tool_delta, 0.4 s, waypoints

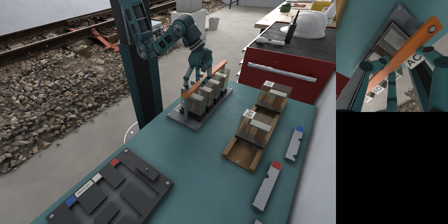R 114 410 647, 3 100 3, -87 1 49, 55, tips 0 -13 156, 54 31 153, -28 16 156. Base. Camera 589, -4 66 75, 100 6 0

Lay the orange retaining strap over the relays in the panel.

R499500498500500499486t500528485i495497497m498501496 B500500500
